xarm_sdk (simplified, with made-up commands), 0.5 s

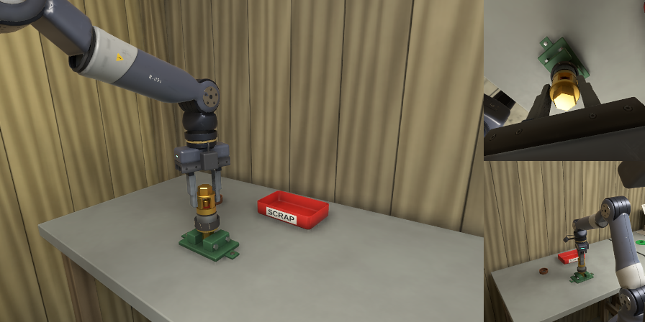R 488 -162 118, -1 0 -100, 79 -61 -1, 44. Base. Camera -58 -477 374, 89 37 -27, 37 -93 -3
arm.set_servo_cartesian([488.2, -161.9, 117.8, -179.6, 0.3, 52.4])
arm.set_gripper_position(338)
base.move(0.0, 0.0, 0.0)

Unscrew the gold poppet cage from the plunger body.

arm.set_servo_cartesian([488.3, -164.3, 118.8, -179.4, -0.1, 116.5])
arm.set_gripper_position(294)
base.move(0.0, -0.1, 0.0)
